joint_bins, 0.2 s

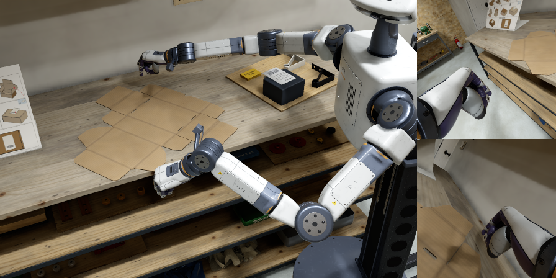R joints 55 54 -53 56 20 -26 55, 746 -601 75, 48 -22 -85, 77 -36 53, 0, tips 21 44 80, 17 48 124, 7 43 74, -10 40 66, -22 38 60. L joints 49 21 -33 87 37 -74 35, 683 108 95, 4 -31 -95, -100 6 -7, 0, tips 21 -44 80, 17 -48 125, 6 -43 74, -10 -40 66, -22 -39 60. Torso joints 692. Base. Camera 671 1233 1121, -8 -79 -61, -99 12 -3

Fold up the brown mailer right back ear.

130 125 127 121 129 132 126 0 128 128 128 128 128 128 128 128 128 128 128 128 128 128 128 131 112 116 119 114 137 126 0 128 128 128 128 128 128 128 128 128 128 128 128 128 128 128 128 128 128 128
